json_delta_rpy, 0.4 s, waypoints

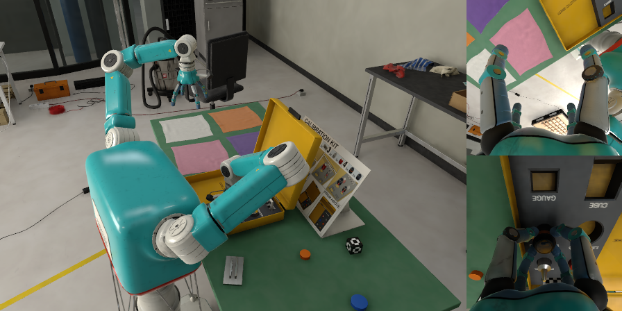R 320 -50 55, 0 0 -100, 83 56 0, 30, tips 0 -21 123, 21 0 123, 0 22 123, -22 0 123. L 350 334 357, 0 0 -100, 0 -100 0, 126, tips 0 73 123, 73 0 123, 0 -73 123, -73 0 123. Base. Camera -164 -861 952, 42 71 -56, 86 -52 -1

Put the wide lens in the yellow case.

{"right": {"position": {"x": 0.3, "y": -0.7, "z": -7.6}, "grip": 0.12, "thumb": {"thumb_x": 0.0, "thumb_y": 11.3, "thumb_z": -5.0}, "index": {"index_x": -16.1, "index_y": 0.0, "index_z": -7.4}, "middle": {"middle_x": 0.0, "middle_y": -18.0, "middle_z": -7.6}, "ring": {"ring_x": 15.6, "ring_y": 0.0, "ring_z": -6.7}}}
